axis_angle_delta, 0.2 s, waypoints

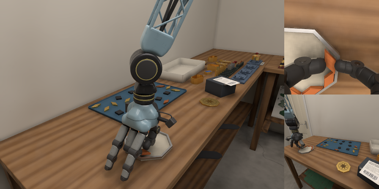R 670 239 26, 4 4 -100, 35 94 5, 13, tips 0 -22 158, 30 114 165, 0 15 160, -30 114 166. Camera 515 715 445, 28 -87 -41, -96 -30 -2

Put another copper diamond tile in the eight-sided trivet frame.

position: 0.0 0.0 -0.5; rotation: 0.86 -0.08 -0.50 0.3; gripper: 0.0; thumb: 0.0 0.1 -0.1; index: 0.0 0.0 -0.1; middle: 0.0 -0.3 -0.1; ring: 0.0 0.0 0.0
